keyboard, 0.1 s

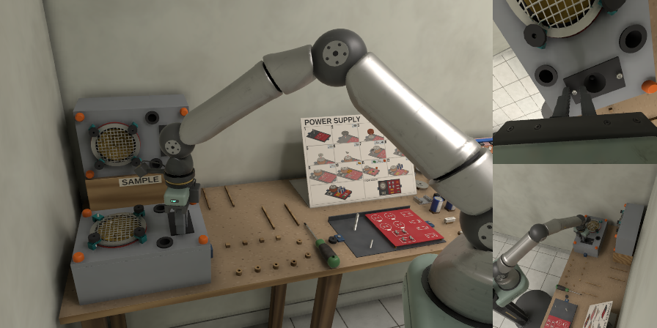R -135 533 717, 0 100 0, 4 0 100, 16. Base. Camera 670, 2 45 89, 100 -4 0

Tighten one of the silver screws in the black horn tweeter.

> f1 q11
